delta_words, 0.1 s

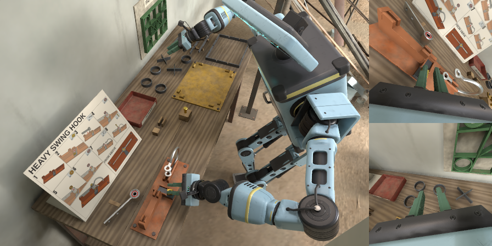R -72 833 1196, -81 58 -4, -5 0 100, 30. L -44 939 448, -76 57 30, 4 -43 90, 16. Base. Camera 1001, 1 77 64, 100 -1 0

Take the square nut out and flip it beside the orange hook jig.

R right 0 L right 2 up 1 near 2 tipnear 4 cw 3 tipleft 1 open 28 B500500500
